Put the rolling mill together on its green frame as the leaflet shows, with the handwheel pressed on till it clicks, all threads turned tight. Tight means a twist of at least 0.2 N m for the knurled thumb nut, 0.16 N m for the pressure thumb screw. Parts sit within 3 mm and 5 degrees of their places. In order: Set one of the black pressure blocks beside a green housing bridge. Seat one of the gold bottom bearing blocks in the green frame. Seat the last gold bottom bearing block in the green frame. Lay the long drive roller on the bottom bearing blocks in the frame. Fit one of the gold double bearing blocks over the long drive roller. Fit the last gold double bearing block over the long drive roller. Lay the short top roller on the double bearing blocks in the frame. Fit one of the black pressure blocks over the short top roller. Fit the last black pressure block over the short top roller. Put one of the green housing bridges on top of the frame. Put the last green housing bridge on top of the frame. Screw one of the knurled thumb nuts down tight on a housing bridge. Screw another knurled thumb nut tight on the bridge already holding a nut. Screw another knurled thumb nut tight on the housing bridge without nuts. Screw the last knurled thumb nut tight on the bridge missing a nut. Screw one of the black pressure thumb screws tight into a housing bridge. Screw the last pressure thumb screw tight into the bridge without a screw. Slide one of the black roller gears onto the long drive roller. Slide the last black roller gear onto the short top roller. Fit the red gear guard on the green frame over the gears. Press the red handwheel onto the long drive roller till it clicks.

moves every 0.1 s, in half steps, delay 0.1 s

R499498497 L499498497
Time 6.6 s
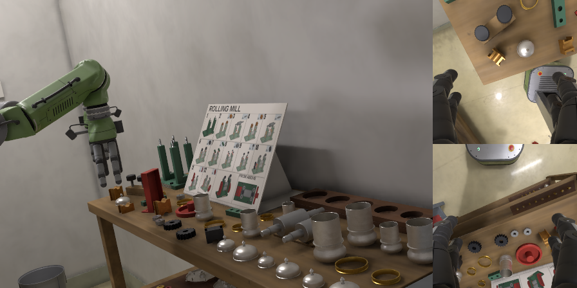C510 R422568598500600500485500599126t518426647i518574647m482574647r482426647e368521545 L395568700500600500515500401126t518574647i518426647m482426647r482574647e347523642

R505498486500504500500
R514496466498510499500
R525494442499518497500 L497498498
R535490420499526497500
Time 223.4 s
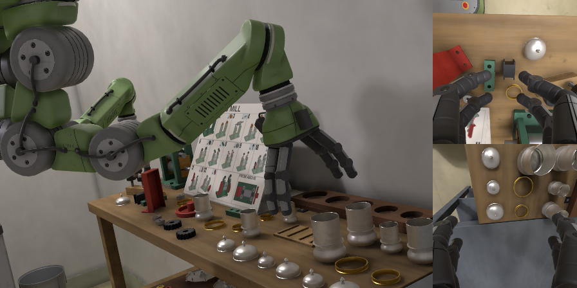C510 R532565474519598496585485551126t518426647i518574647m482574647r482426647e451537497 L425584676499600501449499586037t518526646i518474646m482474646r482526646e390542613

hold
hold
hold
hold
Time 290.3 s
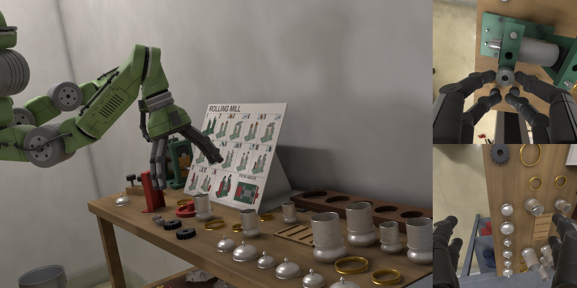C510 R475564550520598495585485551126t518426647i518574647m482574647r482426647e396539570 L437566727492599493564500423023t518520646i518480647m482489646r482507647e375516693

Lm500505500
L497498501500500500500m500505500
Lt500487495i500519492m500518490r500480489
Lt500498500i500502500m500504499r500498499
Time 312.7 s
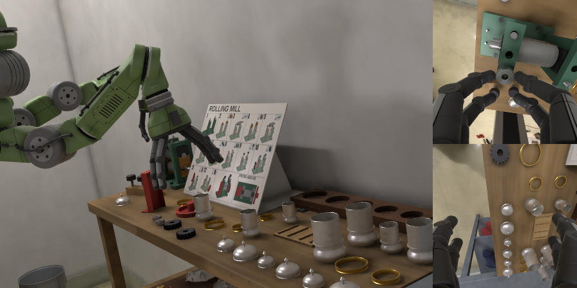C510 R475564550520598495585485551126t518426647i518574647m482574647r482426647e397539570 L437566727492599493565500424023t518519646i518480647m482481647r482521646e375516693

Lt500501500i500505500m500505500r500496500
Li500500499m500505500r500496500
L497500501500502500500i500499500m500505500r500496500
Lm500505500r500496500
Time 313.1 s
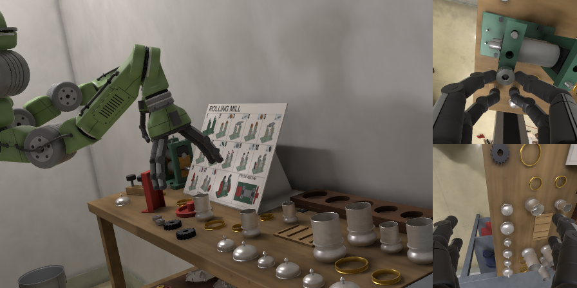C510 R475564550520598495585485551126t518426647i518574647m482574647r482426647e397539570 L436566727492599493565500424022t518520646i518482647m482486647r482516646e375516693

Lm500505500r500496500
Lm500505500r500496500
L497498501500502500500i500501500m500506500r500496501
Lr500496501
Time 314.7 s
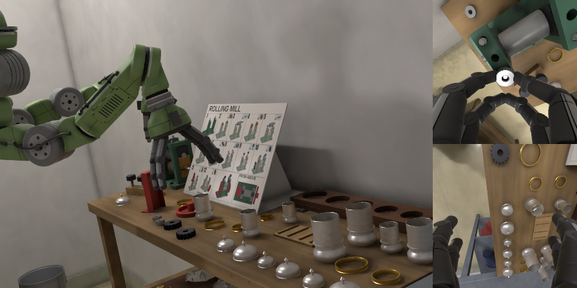C510 R475564550520598494585486551126t518426647i518574647m482574647r482426647e396538571 L436567730490599502488500401016t518516645i518484646m482497646r482506646e376521692

L504498512500610500500e498506496
L507498512498610499500
L509496508498610499500
L510496507500610500500
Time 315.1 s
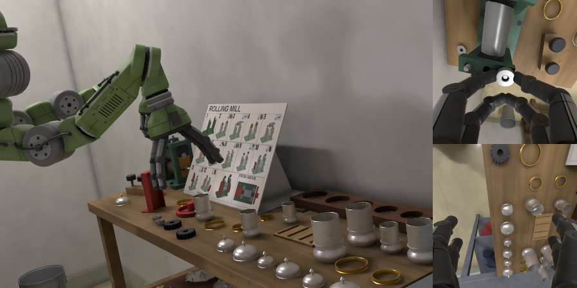C510 R475564550520598495585485551126t518426647i518574647m482574647r482426647e396538571 L437567733494600508419500441016t518516645i518484646m482497646r482506646e375523692

L512496503500612500500
L512496501500610500500
L511496498500610500500
L511496495500610500500
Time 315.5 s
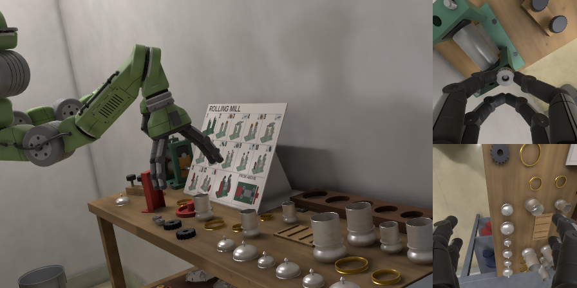C510 R475564550520598495585485551126t518426647i518574647m482574647r482426647e396538571 L441567734502599510402500519016t518516645i518484646m482497646r482506646e376530692

L510496492500612500500
L508496488500610500500
L506496487500610500500e501502506
L502496487500610500500e501496506
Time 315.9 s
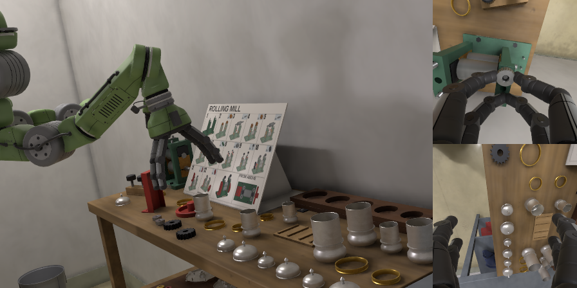C510 R475564550520598495585485551126t518426647i518574647m482574647r482426647e396538571 L444567732509599506447500585016t518516645i518484646m482497646r482506646e376534693

Re502502501 L500496486500610500500e499488504
L496496485500610500500
L494496484500610500500
L493496488500594500500
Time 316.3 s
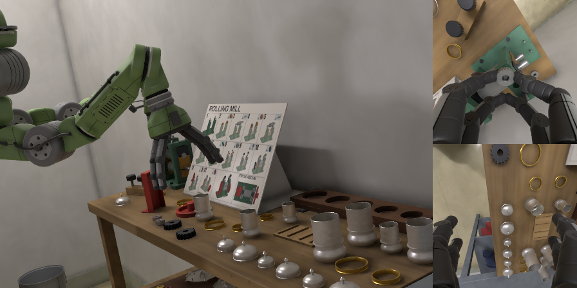C510 R475564550520598495585486551126t518426647i518574647m482574647r482426647e396538571 L444567728510599497526500597016t518516645i518484646m482497646r482506646e375533693

L492496490500572500500
L495496494500542500500
L497496498500518500500
hold
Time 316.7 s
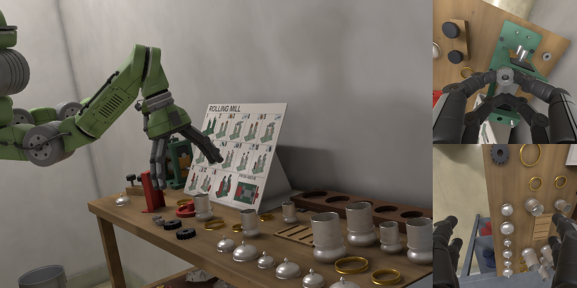C510 R475564550520598494585485551126t518426647i518574647m482574647r482426647e396538571 L443567727508599493565500576016t519516645i518484646m482497646r482506646e376533694

hold
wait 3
L496494499
hold
L497494498502502501500
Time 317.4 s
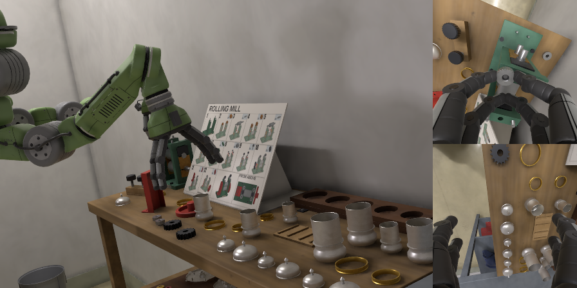C510 R475564550520598494585486551126t518426647i518574647m482574647r482426647e396538571 L443567727508599493565500576016t519516645i518484646m482497646r482506646e376533694

hold
hold
L497494498500510500500
L495494497500520500500i501546467
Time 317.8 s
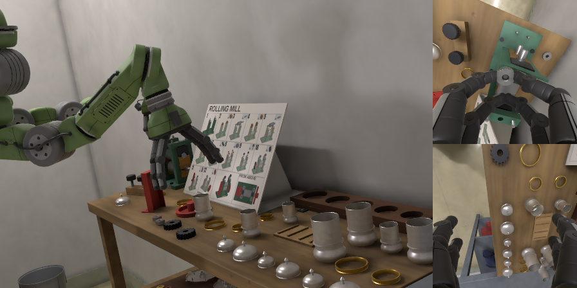C510 R475564550520598494585486551126t518426647i518574647m482574647r482426647e396538571 L443567726508599493566500575016t519516645i518484646m482497646r482506646e376533694

Re503502499 L495494497500524500500e500486500
L495494497500524500500
L494494498500518500500i501546467
Li501546466
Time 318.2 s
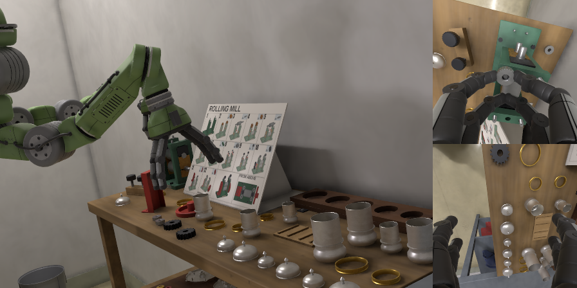C510 R475564550520598495585486551126t518426647i518574647m482574647r482426647e396538571 L443567726507599491576500565017t520516645i518484646m482497646r482506646e376531694

Li502546466
Li502546467
Lt499472485i502541474m500540469r500462471
Lt499488495i501519492m500519490r500482490
Lt500501500i500500501m500500501r500500501
Li500499500m500499500r500501500
Lt500501499i500499499m500499499r500501499
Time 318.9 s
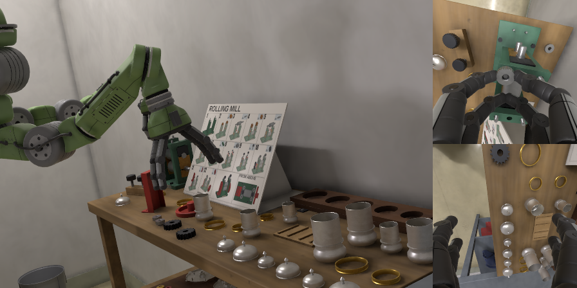C510 R475564550520598495585485551126t518426647i518574647m482574647r482426647e396538571 L443567726507599491577500564019t520518645i518483647m482496647r482507646e376531694

Lt500501500i500499499m500499499r500501499
Lt500504500i500497499m500496499r500504499
L498500499t499511501i500491500m500486500r500514500
Lt499509501i500492500m500482500r500515500
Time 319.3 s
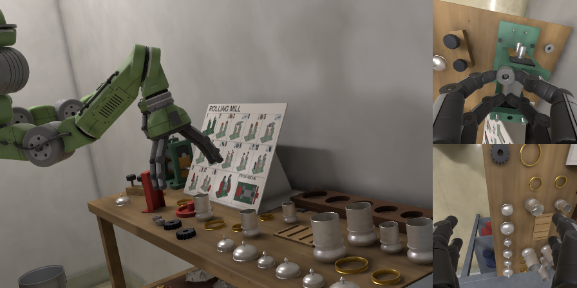C510 R475564550520598495585485551126t518426647i518574647m482574647r482426647e396538571 L442566726506599492578500563024t520521646i518480646m482493646r482510646e376530694

L498484496500498500500t499504501i500496501r500512501
L497468493502496501500t499499500i500502500m500493500r500505500
L497466476502486501500t499495500r500501500
L497474454501474503500t500498500m500502500r500498500
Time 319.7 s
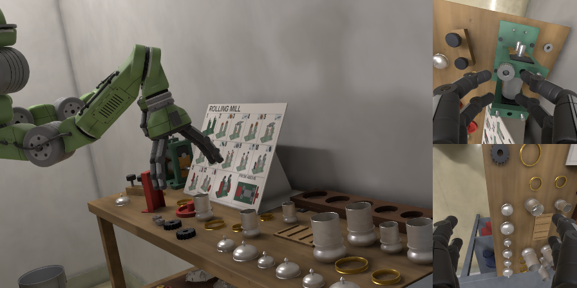C510 R475564550520598494585486551126t518426647i518574647m482574647r482426647e396538571 L443563725506599492577500564038t519528647i518474647m482477646r482524646e376528694

L498486428501458503500t500493498i500511497m500512497r500488497
L499494405501446503500t500499500i500501500m500501500r500499500
L498498392501440506500t500499501m500497501r500503501
L498500390501436506500t500501501
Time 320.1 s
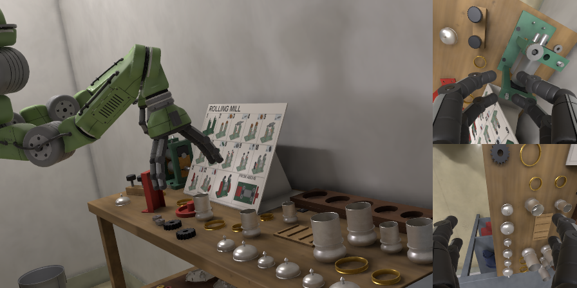C510 R475564550520598494585486551126t518426647i518574647m482574647r482426647e396538571 L443560711507600495555500583025t519523645i518481645m482483645r482517645e373526685

L499500391501434503500
L499500391501434503500
L499500391499436502500i500499500m500499500
L499500391499436502500
